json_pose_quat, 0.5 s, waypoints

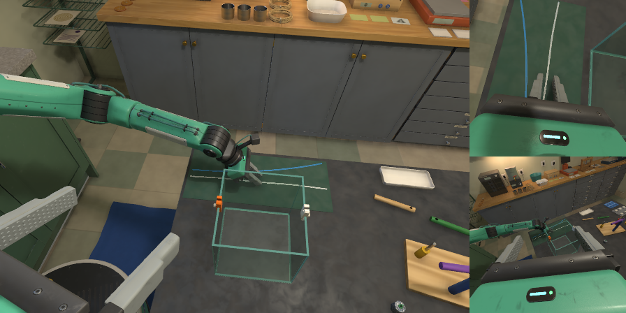R 490 -174 1307, 61 69 -39, 76 -64 4, 110. L 788 161 807, 60 -22 -77, -36 -93 -1, 21. Camera 563 -312 1546, 19 61 -77, 96 -27 2
{"right": {"position": [0.490, -0.174, 1.307], "rotation": [0.216, -0.752, -0.362, -0.506], "gripper": 0.110}, "left": {"position": [0.788, 0.161, 0.807], "rotation": [0.058, 0.925, -0.172, 0.333], "gripper": 0.021}}

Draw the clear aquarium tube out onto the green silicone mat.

{"right": {"rotation": [0.216, -0.752, -0.362, -0.507]}, "left": {"position": [0.763, 0.180, 0.878], "rotation": [0.059, 0.924, -0.167, 0.338], "gripper": 0.079}}
